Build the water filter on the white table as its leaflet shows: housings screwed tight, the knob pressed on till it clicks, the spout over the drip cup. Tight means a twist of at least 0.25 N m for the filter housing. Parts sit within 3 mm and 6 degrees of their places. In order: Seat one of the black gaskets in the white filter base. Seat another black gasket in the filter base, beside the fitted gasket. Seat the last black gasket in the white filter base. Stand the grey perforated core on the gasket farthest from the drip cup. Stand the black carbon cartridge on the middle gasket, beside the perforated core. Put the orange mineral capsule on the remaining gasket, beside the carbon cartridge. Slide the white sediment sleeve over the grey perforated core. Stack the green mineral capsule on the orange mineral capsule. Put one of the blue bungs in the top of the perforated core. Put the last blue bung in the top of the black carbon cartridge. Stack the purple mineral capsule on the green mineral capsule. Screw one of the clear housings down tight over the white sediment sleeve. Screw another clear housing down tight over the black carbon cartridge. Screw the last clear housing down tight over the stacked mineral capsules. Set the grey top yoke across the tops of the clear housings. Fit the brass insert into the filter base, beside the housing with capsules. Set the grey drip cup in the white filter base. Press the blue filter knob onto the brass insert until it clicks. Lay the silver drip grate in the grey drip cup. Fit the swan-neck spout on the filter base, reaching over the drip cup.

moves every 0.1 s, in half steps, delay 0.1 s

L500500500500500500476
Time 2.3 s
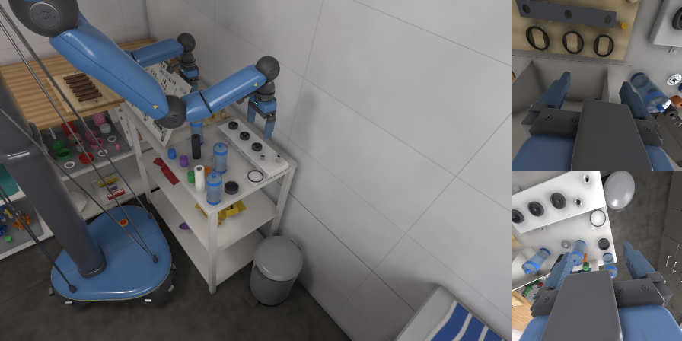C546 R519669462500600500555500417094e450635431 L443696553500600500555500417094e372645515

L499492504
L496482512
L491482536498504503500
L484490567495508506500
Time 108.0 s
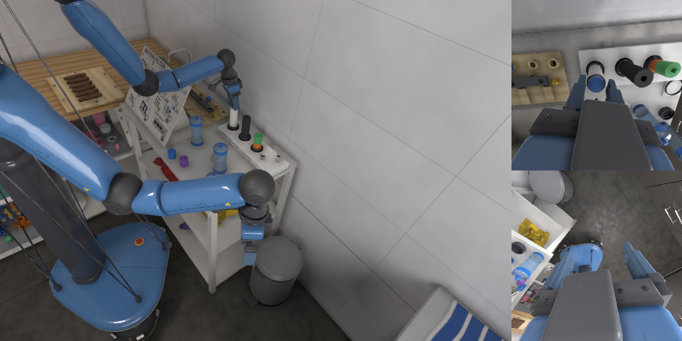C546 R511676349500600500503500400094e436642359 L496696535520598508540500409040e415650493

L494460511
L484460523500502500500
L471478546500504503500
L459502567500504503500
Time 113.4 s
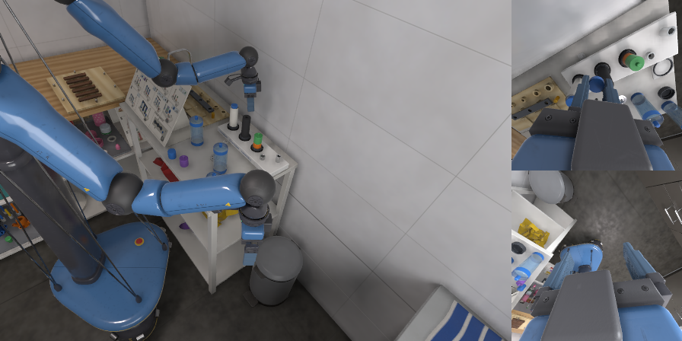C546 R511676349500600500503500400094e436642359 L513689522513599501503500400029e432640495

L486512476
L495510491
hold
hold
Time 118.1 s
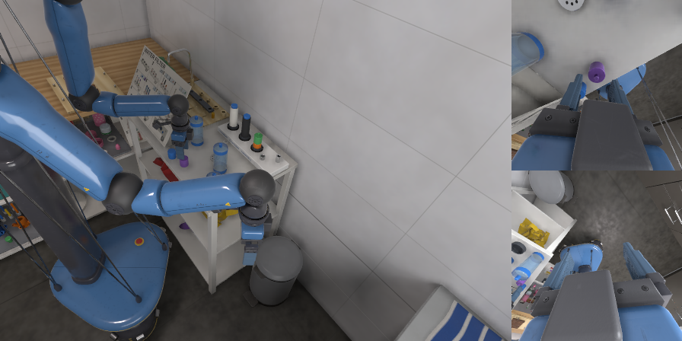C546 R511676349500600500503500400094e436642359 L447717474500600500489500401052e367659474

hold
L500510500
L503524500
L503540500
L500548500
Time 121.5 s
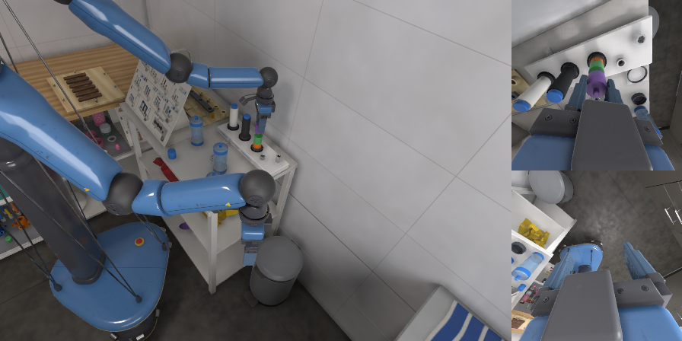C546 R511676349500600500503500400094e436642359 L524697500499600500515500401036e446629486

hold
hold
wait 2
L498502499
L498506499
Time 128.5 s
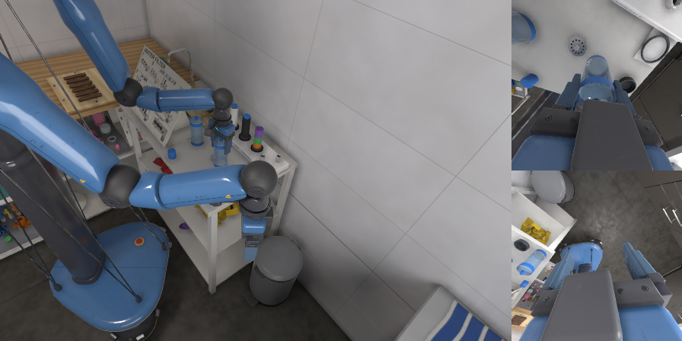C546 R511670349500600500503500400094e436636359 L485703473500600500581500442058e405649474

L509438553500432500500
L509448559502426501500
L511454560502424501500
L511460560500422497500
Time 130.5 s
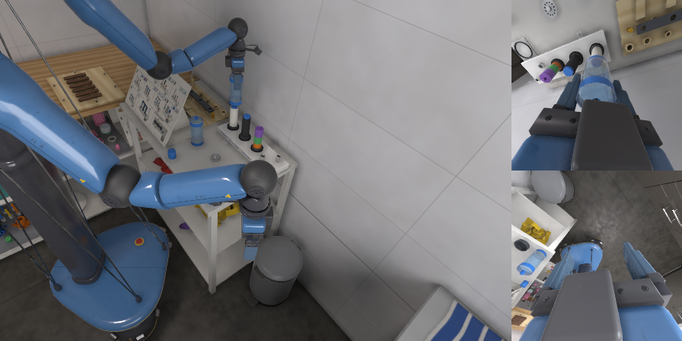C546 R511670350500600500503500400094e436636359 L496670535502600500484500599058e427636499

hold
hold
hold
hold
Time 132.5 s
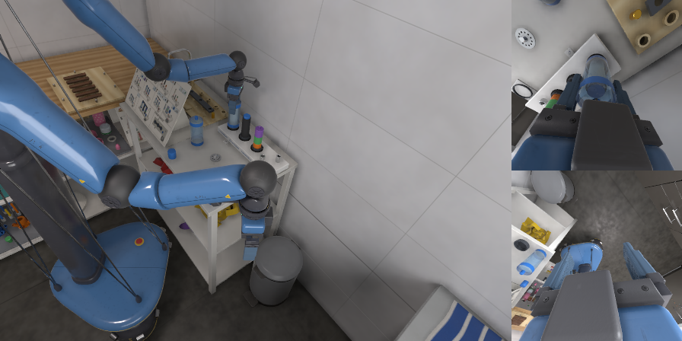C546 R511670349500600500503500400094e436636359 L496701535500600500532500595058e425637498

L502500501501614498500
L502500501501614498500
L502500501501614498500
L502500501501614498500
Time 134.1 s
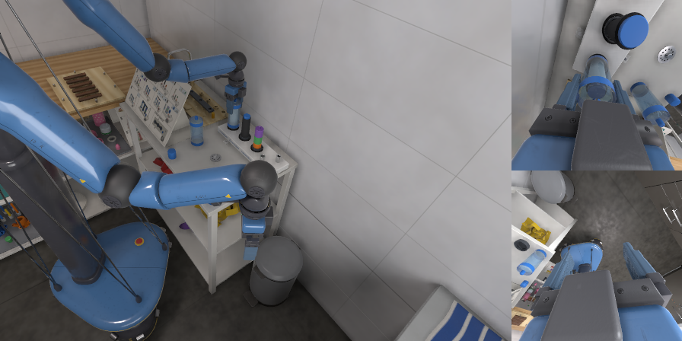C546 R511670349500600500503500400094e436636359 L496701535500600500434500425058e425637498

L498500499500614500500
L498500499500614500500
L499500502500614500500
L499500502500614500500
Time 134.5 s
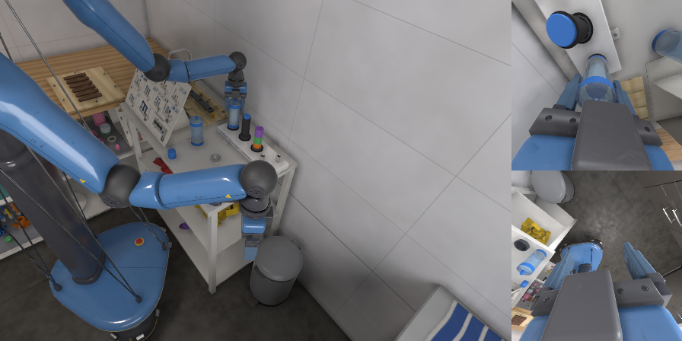C546 R511670349500600500503500400094e436636359 L496701535500600500400500504058e425637498

L499500502500614500500
L499502502500606500510
L499500502500564500509
L499500502500522500500
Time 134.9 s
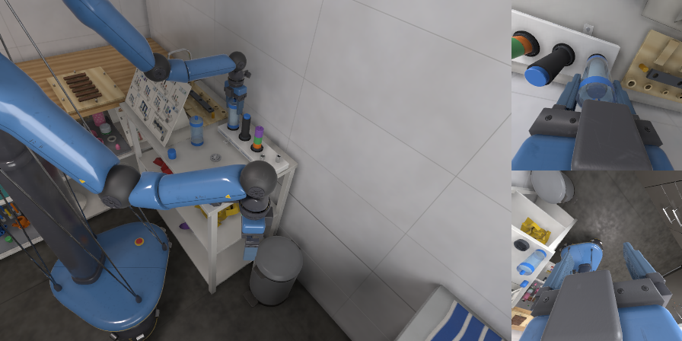C546 R511670349500600500503500400094e436636359 L496701535500600500433500575058e425637498

hold
L500500500500492500500
L500498500500452500500
L500498500500412500500
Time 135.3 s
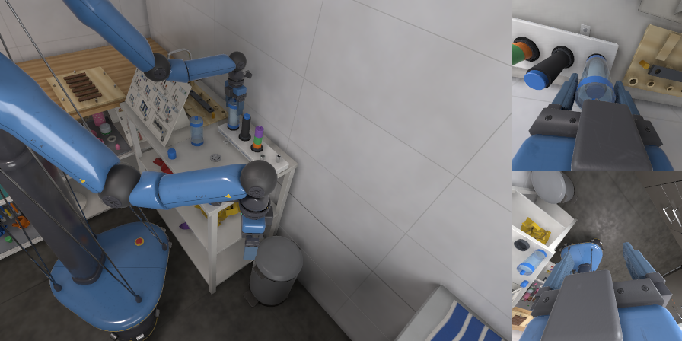C546 R511670349500600500503500400094e436636359 L496702535500600500431500572067e425637498

L500498500500396500500
L498500499500392500500
L498500499500392500500
L501500498500392500500
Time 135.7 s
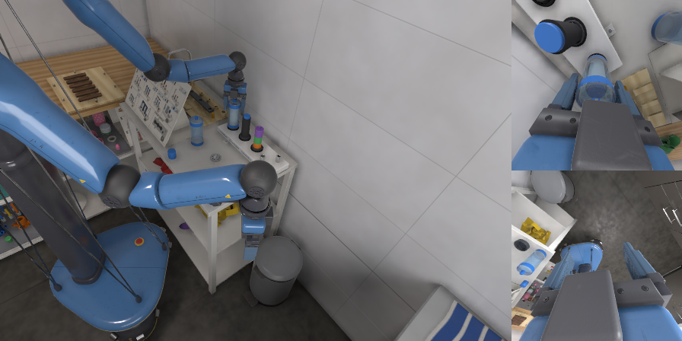C546 R511670349500600500503500400094e436636359 L495702535500600500400500501067e425637498

L501498498500392500500
L500498500500392500500
L500500500500392500500
L500500500500392500500
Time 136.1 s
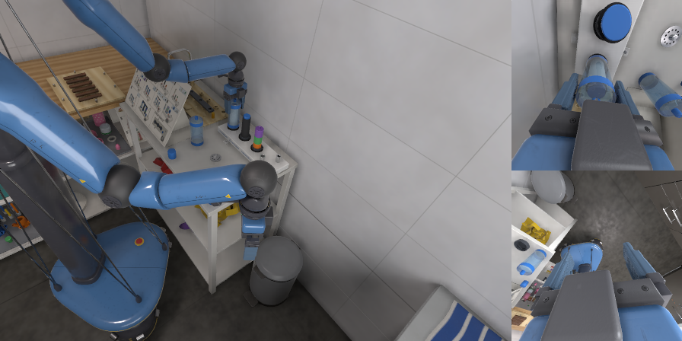C546 R511670349500600500503500400094e436636359 L496701535500600500433500426067e425637498

L500498500500392500500
L500498500500392500500
L500500500498392499500
L500500500498394499500
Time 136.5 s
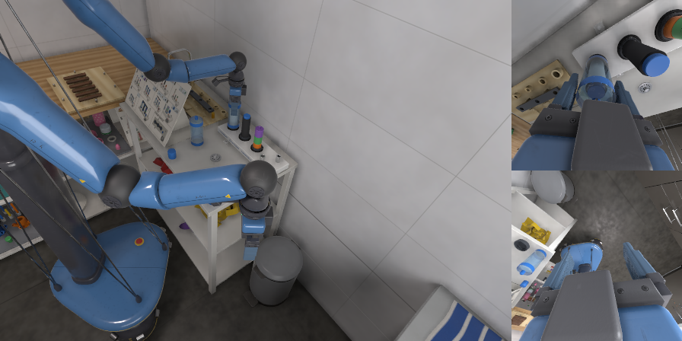C546 R511670349500600500503500400094e436636359 L496701535500600501510500400067e425637498

L500500500500392500500
L500498500500392500500
L500500500500392500500
L500500500500392500500
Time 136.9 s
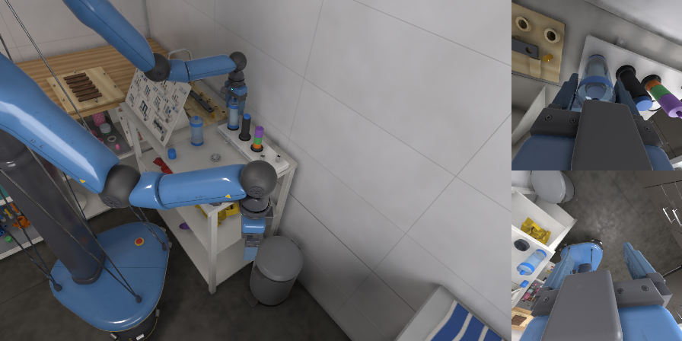C546 R511670349500600500503500400094e436636359 L496701535500600501580500440067e425637498

L500498500500392500500
L497498500498394499500
L497500500498392499500
L500500500500400500478
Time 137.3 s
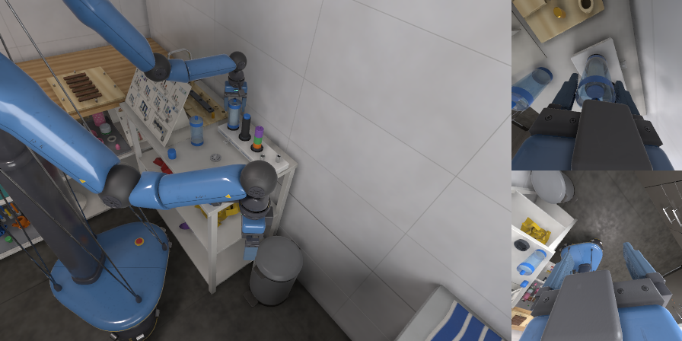C546 R511670349500600500503500400094e436636359 L496701535500600500598500519067e425637498

L500500500500438500500
L500500500500480500500
hold
hold
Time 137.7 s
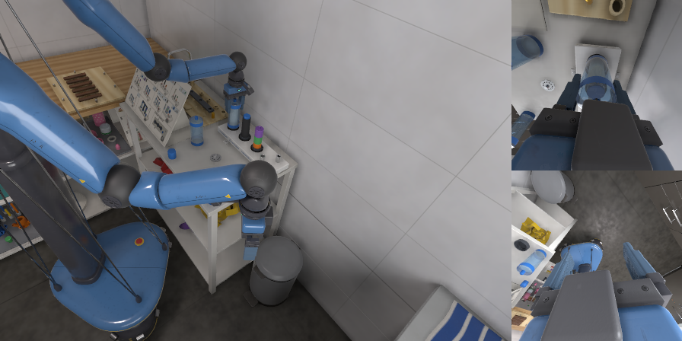C546 R511670349500600500503500400094e436636359 L496702535500600500584500555058e425637498

hold
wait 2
L500498500500546500500
L500498500500592500500
L500498500500606500500
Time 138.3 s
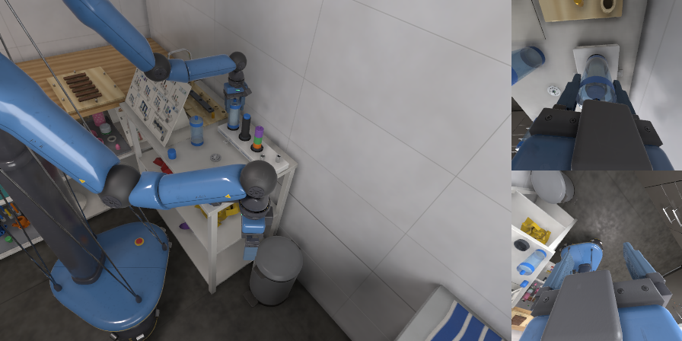C546 R511670349500600500503500400094e436636359 L496702535500600500595500532058e425637498

L500498500500608500500
L501498498500608500500
L501498498500608500500
L500498500500608500500
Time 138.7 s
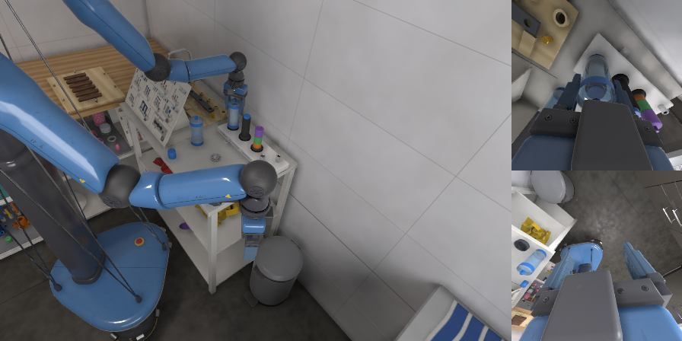C546 R511670349500600500503500400094e436636359 L496702535500600500588500452058e425637498

L500498500500608500500
L500498500500608500500
L500498500500608500500
L498498499500608500500
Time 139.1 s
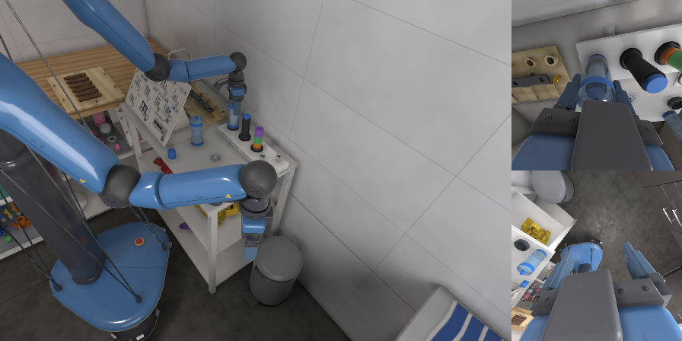C546 R511670349500600500503500400094e436636359 L496702535500600500522500403058e425637498

L498498499500608500500
L498498499500608500500
L498498499500608500500
L498498499500608500500
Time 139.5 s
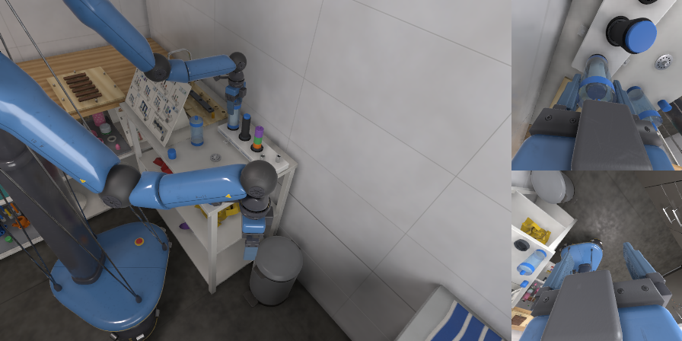C546 R511670349500600500503500400094e436636359 L496702535500600500443500418058e425637498

L498498499500608500500
L499498502500608500500
L499498502500608500500
L499498502500608500500
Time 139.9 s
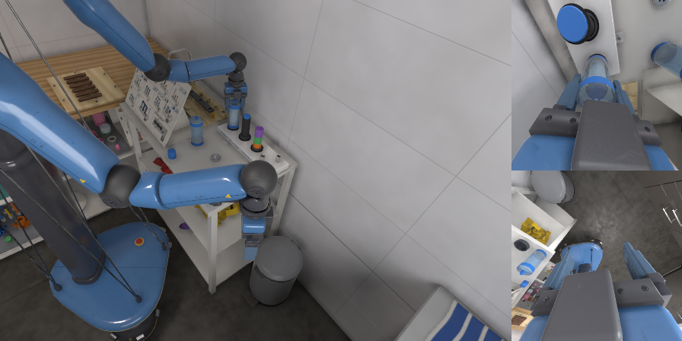C546 R511670349500600500503500400094e436636359 L496702535500600500401500488058e425637498

L499498502500608500500
L499498502500608500500
L499498502500600500510
L499498502500562500500
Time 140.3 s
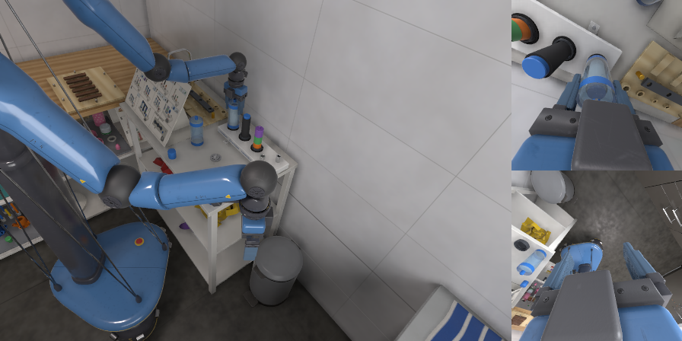C546 R511670349500600500503500400094e436636359 L496702535500600500424500565058e425637498

hold
hold
hold
hold
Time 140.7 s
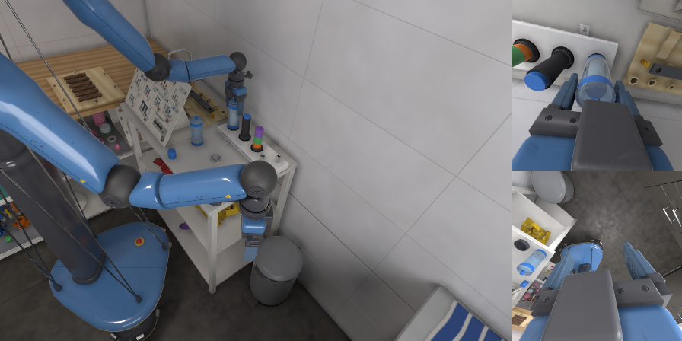C546 R511670349500600500503500400094e436636359 L496702535500600500436500577068e425637498

L500500500500492500500
L500500497500454500500
L500500497500412500500
L498500499500396500500
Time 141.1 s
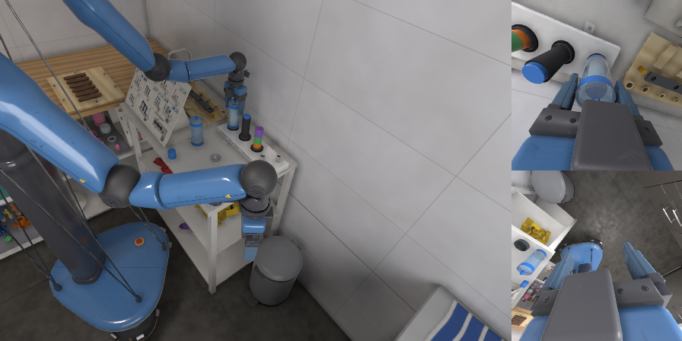C546 R511670349500600500503500400094e436636359 L496702535500600500419500559068e425637498

L500500500500394500500
L500500500500392500500
L500498500500392500500
L498498499500392500500
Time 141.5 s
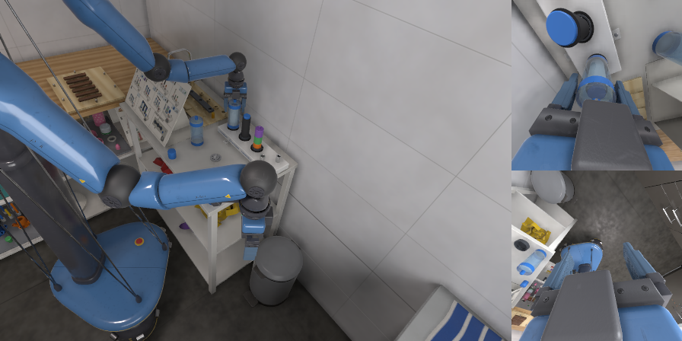C546 R511670349500600500503500400094e436636359 L496702535500600500402500480068e425637498

L498500499500392500500
L500500500500392500500
L500500500500392500500
L500498500500392500500
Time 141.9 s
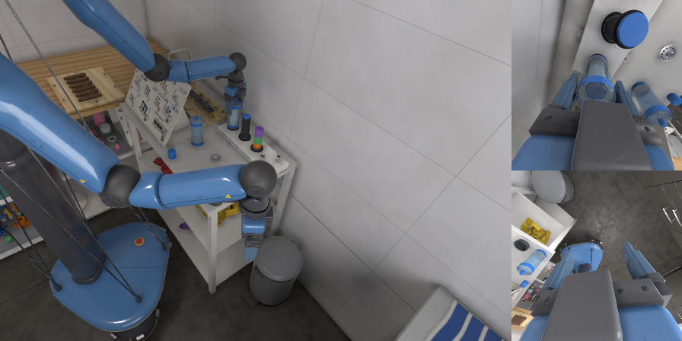C546 R511670349500600500503500400094e436636359 L496702535500600500449500414068e425637498

L500500500500392500500
L500500500500392500500
L500498500498394499500
L500498500498392499500
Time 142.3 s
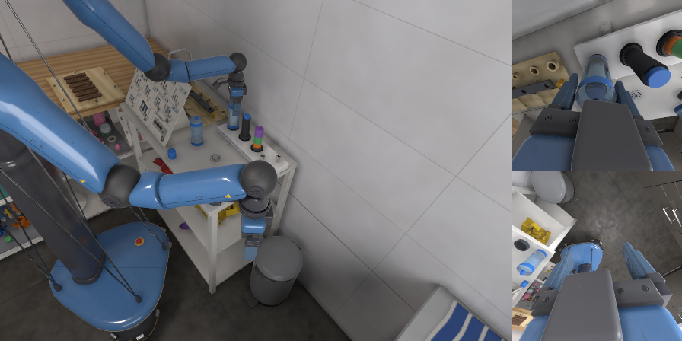C546 R511670349500600500503500400094e436636359 L496702535500600500530500405068e425637498

L500500500500392500500
L500500500500392500500
L500498500500394500500
L500500500500392500500
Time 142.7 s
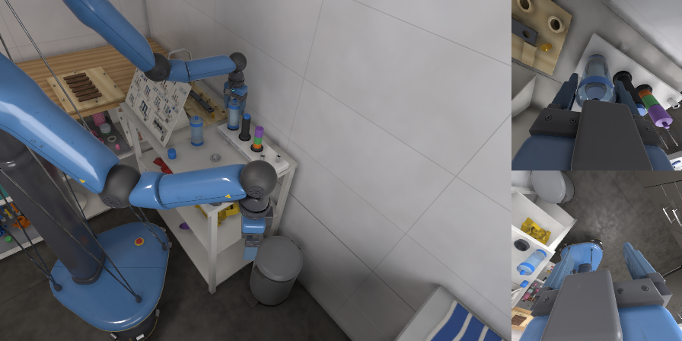C546 R511670349500600500503500400094e436636359 L496702535500600500591500458068e425637498

L500500500500392500500
L500498500500392500500
L499498502500400500478
L499500502500438500500
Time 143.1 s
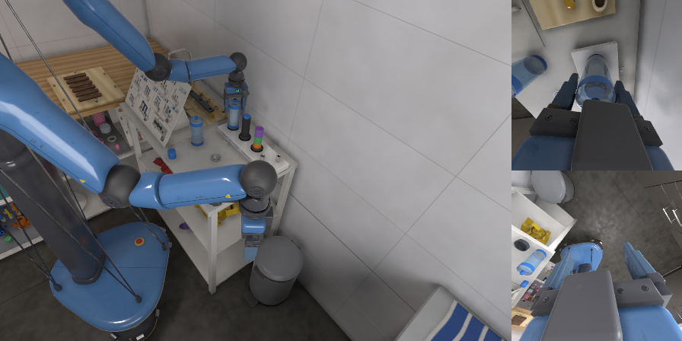C546 R511670349500600500503500400094e436636359 L496702535500600500592500539068e425637498

hold
hold
hold
hold
L502498501501508498500
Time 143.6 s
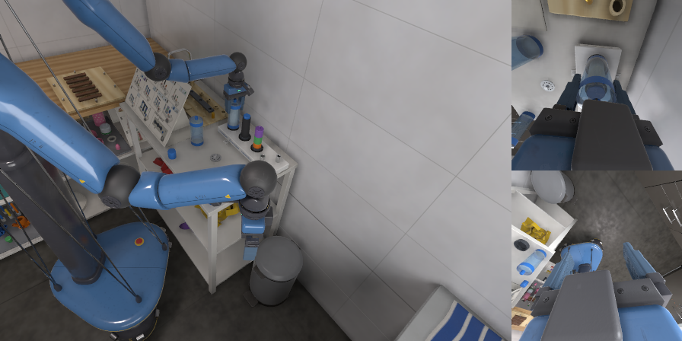C546 R511670349500600500503500400094e436636359 L496702535499600500584500555058e425637498

L500500500500546500500
L500500500500588500500
L500500500500606500500
L501500498500608500500
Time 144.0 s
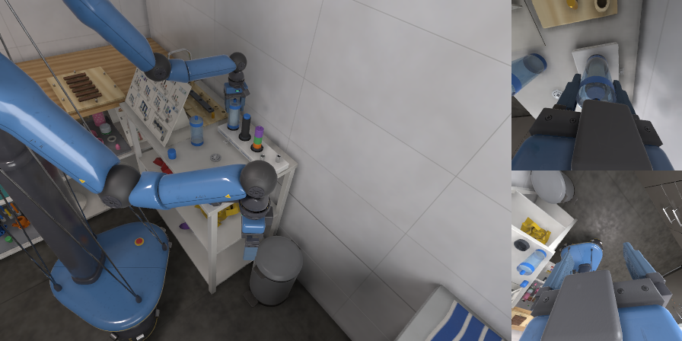C546 R511670349500600500503500400094e436636359 L496702535500600500597500522058e425637498

L501500498500608500500
L501500498500608500500
L500500500500608500500
L500500500500608500500
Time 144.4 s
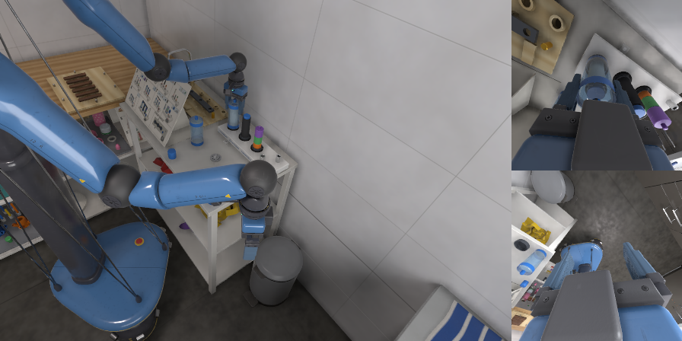C546 R511670350500600500503500400094e436636359 L496702535500600500582500442058e425637498

L500500500500608500500
L500500500500608500500
L498500499500608500500
L498500499500606500500
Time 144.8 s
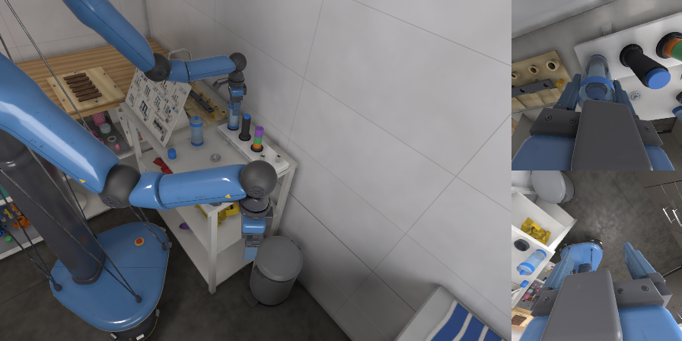C546 R511670349500600500503500400094e436636359 L496702535500600500512500401058e425637498

L498500499500608500500
L498500499500608500500
L498500499500608500500
L498500499500608500500
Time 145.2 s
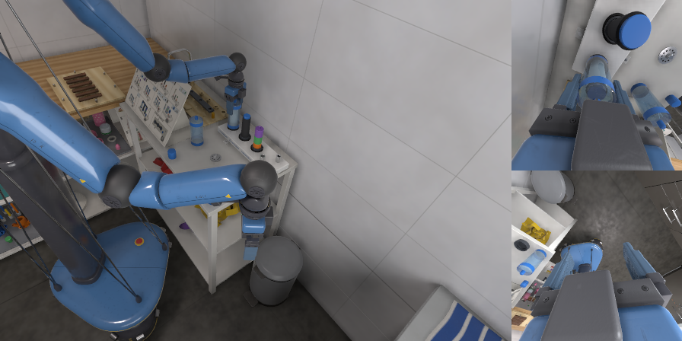C546 R511670349500600500503500400094e436636359 L496702535500600500434500424058e425637498

L497500500500608500500
L499500502500608500500
L499500502500608500500
L499500502500608500500
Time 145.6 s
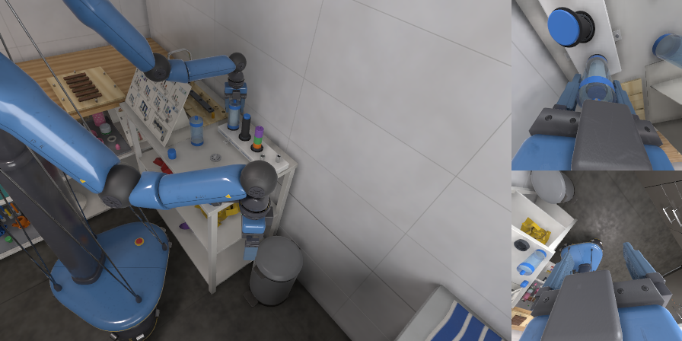C546 R511670349500600500503500400094e436636359 L496702535500600500400500498058e425637498

L499500502500608500500
L499500502500600500510
L499500502500560500500
L499498502500520500500
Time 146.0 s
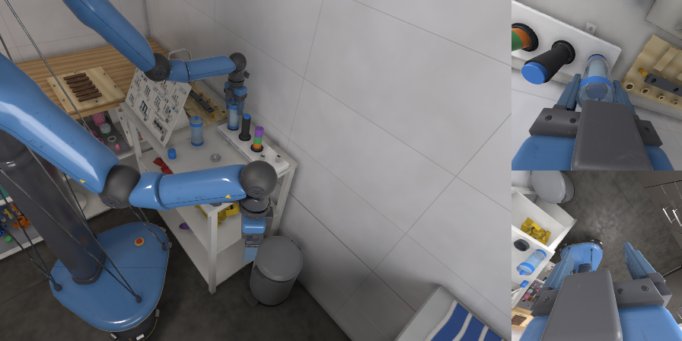C546 R511670349500600500503500400094e436636359 L496703535500600500430500571058e425637498

hold
hold
L500500500
hold
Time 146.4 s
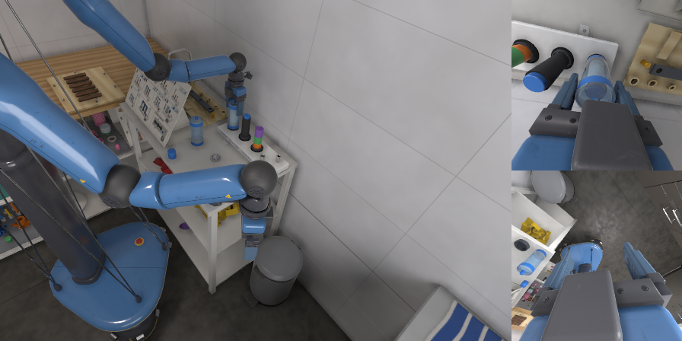C546 R511670349500600500503500400094e436636359 L496702535500600500437500577068e425637498

hold
L500498500500454500500
L498498499500408500500
L498500499500394500500
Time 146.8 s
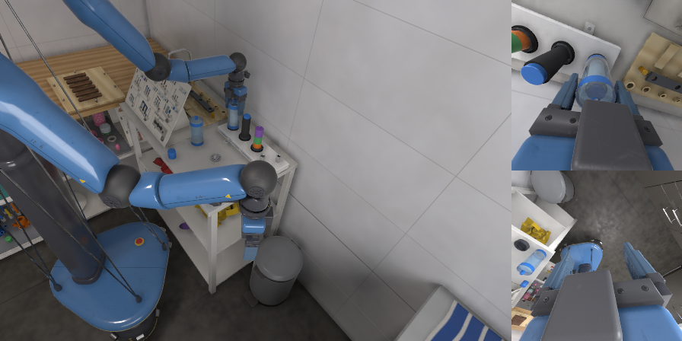C546 R511670349500600500503500400094e436636359 L496702535500600500419500559068e425637498

L500500500500392500500
L500500500500392500500
L500500500500392500500
L498500499500392500500
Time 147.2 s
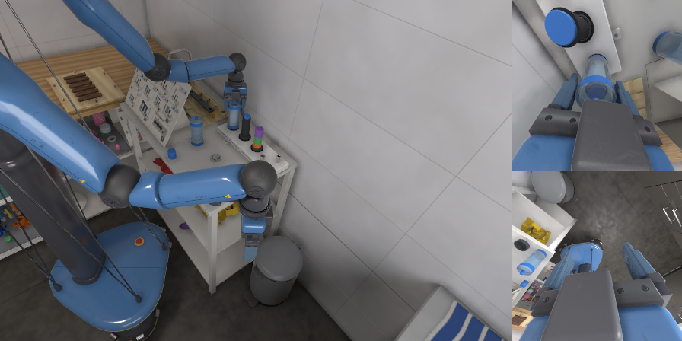C546 R511670349500600500503500400094e436636359 L496703535500600500402500480068e425637498

L501498498500392500500
L501498498500392500500
L500498500500392500500
L500500500499392502500
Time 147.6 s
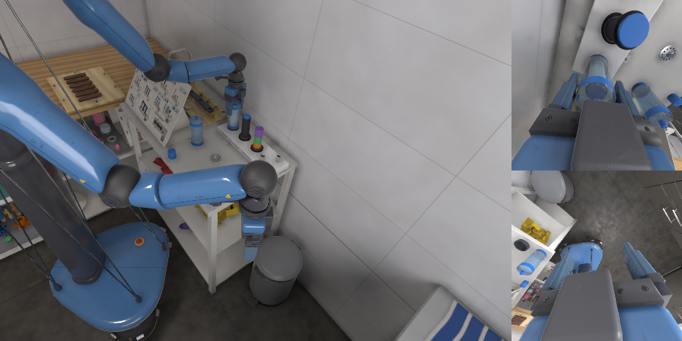C546 R511670349500600500503500400094e436636359 L496702535500600500449501414068e425637498

L500500500499392502500
L500500500500392500500
L500500500500392500500
L500498500500394500500
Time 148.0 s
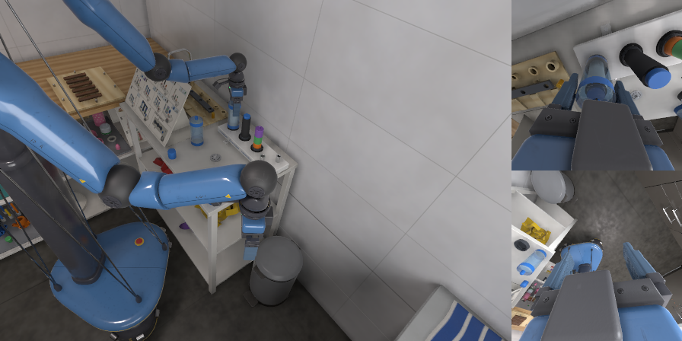C546 R511670349500600500503500400094e436636359 L496703535500600500530500405068e425637498

L500498500500392500500
L498500499500392500500
L500500500500392500500
L499500502500392500500
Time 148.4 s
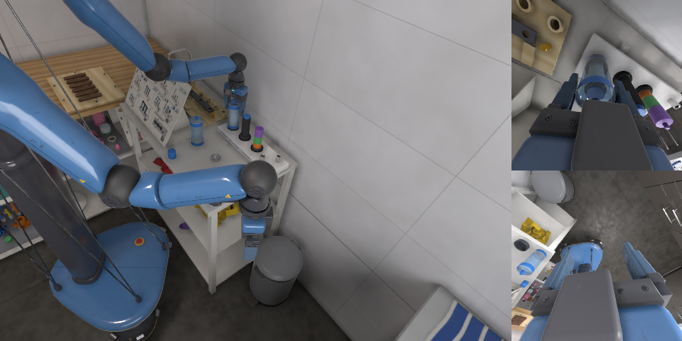C546 R511670349500600500503500400094e436636359 L496703535500600500591500458068e425637498

L499500502501392498500
L500500500500394500500
L500498500500400500478
L500498500500438500500
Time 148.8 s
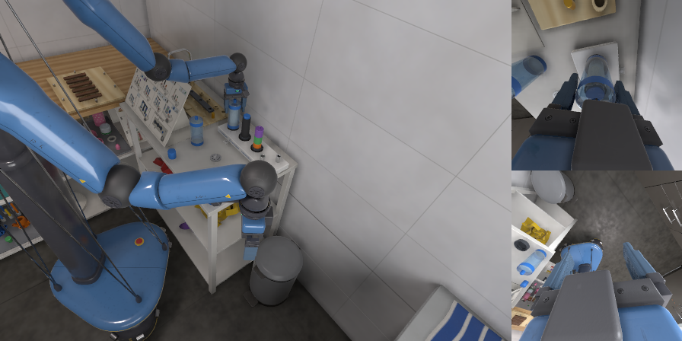C546 R511670349500600500503500400094e436636359 L496703535500600500592500539068e425637498

L498500499500480500500
hold
hold
hold
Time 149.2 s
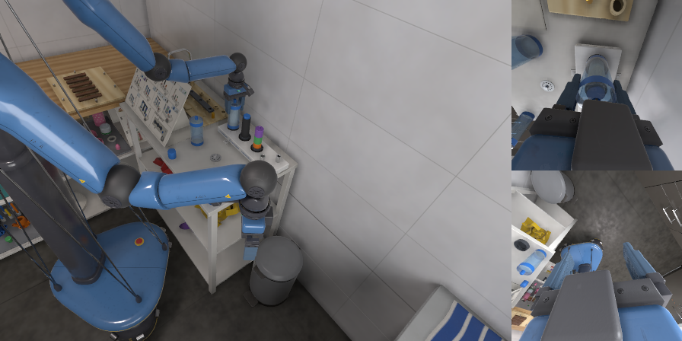C546 R511670349500600500503500400094e436636359 L496703535499600500584500555058e425637498

L502500501500508500500
L502500501500550500500
L500500500500594500500
L500500500500610500500
